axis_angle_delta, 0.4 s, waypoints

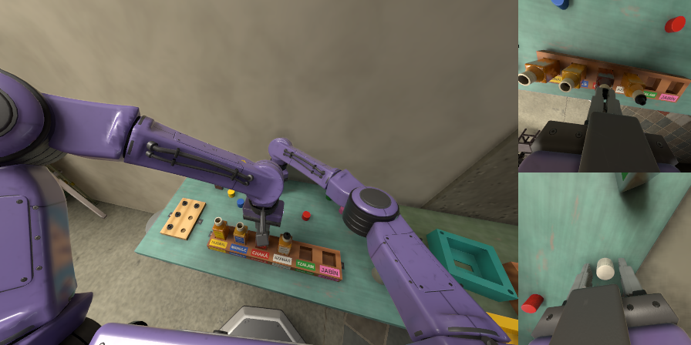R 628 -27 764, 0 0 -100, 93 36 0, 50. L 361 16 887, 1 -1 -100, -15 -99 0, 10. Base. Head 5 46. Camera 128 7 1361, 69 6 -72, 9 -100 0

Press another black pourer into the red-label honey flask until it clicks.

right position: 0.1 0.0 -0.1; rotation: 0.10 0.99 0.09 0.1
left position: 0.0 0.0 -1.2; rotation: 0.44 0.88 0.15 0.2; gripper: 0.6
base: 0.0 0.0 0.0
head: 0.1 0.0
